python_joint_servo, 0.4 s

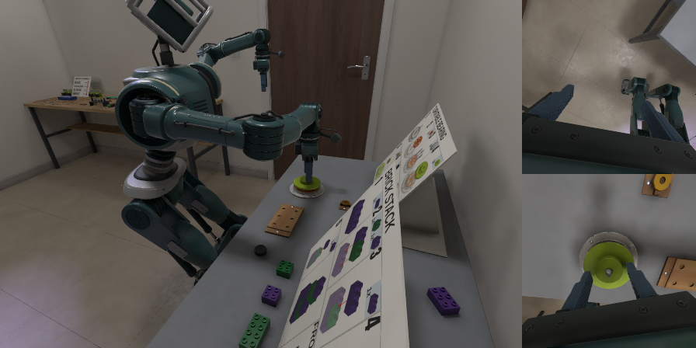R joints 85 24 -92 93 -95 86 -110, 464 -63 63, 0 0 -100, -1 -100 0, 56. L joints 27 108 -7 116 115 -102 24, 300 424 275, 0 0 -100, 0 -100 0, 110. Torso joints 306. Base. Camera 384 -884 490, -9 89 -46, 100 7 -6
right.servo_j([1.479, 0.415, -1.607, 1.623, -1.659, 1.505, -1.921])
right.gripper.move(0.056)
left.servo_j([0.479, 1.885, -0.114, 2.032, 2.000, -1.775, 0.412])
left.gripper.move(0.110)
torso.move(0.306)
base.move(0.000, 0.000, 0.000)

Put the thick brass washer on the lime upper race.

right.servo_j([1.560, 0.462, -1.550, 1.479, -1.579, 1.594, -1.971])
left.servo_j([0.476, 1.885, -0.110, 2.032, 2.000, -1.775, 0.413])
